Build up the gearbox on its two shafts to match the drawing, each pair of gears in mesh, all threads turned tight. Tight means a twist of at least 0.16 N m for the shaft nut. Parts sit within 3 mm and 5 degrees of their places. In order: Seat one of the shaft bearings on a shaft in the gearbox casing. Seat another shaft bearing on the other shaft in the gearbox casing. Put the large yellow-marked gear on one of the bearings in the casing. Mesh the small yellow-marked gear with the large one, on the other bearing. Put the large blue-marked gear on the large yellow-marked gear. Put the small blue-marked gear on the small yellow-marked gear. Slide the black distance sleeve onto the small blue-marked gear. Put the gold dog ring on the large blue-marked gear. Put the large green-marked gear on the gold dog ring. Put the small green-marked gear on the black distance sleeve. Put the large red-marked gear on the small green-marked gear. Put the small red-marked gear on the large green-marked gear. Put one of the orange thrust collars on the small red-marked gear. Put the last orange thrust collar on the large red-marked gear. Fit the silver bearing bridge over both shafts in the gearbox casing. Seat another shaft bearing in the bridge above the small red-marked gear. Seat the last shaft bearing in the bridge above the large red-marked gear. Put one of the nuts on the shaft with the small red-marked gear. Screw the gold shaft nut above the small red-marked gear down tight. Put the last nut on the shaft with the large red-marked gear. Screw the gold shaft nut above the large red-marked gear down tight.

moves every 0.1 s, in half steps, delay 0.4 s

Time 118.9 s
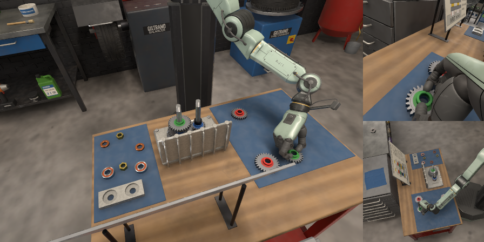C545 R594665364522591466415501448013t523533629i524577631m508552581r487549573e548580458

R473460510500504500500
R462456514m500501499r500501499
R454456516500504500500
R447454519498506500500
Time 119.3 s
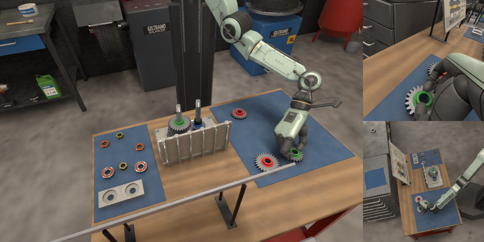C545 R593661364522592466415501448013t523533629i524577631m508553577r487550569e545584460

R439452523498508500500
R432448524500508500500
R426444526500508500500
R420444527500508502500
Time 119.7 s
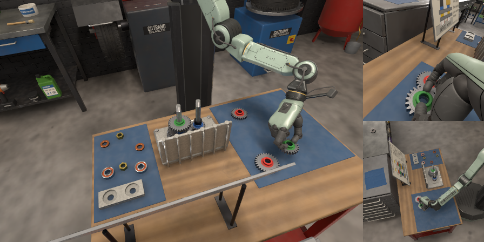C545 R584651367521591466413502451014t523533629i524577631m508554576r487551567e535593468

R418444529500510502500
R418444529500510502500
R420444529500510502500
R418446527500510500500
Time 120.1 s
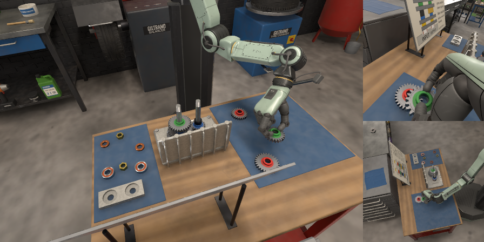C545 R569639373520591464410502456014t523533629i524577631m508554576r487551567e525600475

R418448527500510500500
R414452528500510502500
R414454530500510502500
R412458530500512502500
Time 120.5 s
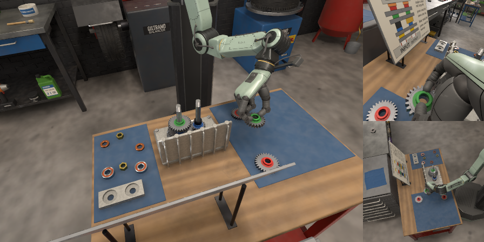C545 R551627380517591463408502462014t523533629i524577631m508554576r487551567e516604481

R408466531500512502500
R406476532500510502500
R408484531500510502500
R424496528500510502500
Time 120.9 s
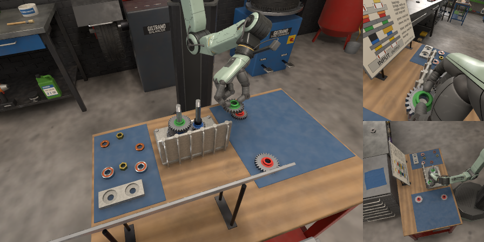C545 R534617386515591462405502467014t523533629i524577631m508554576r487551567e511606485

R445508520500508502500
R469510510
R488504502
hold
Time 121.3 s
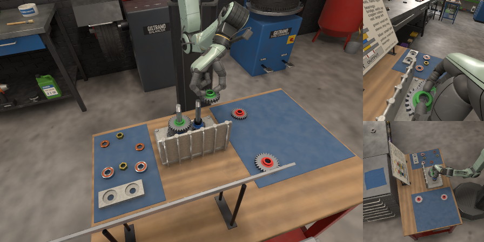C545 R512612394512591461403502475014t523533629i524577631m508554576r487551567e503608493

hold
R502500500
R502506491
R501514484
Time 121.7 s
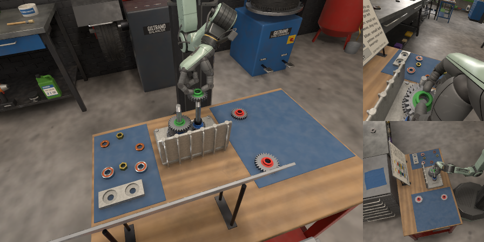C545 R506613396510592461403501478014t523533629i524577631m508554576r487551567e501609495

R501518487
R501518496
R500518500
R498518502
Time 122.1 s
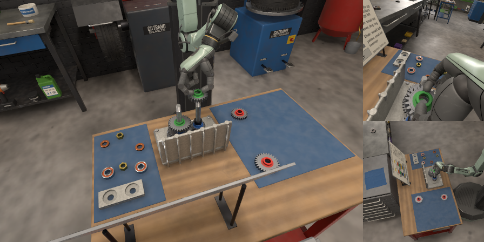C545 R506614395510592461402501478014t523533629i524577631m508554576r487551567e501609495

R500518502t499513494
R500520500500502500500
R500520500500506500500
R500518500498512500500
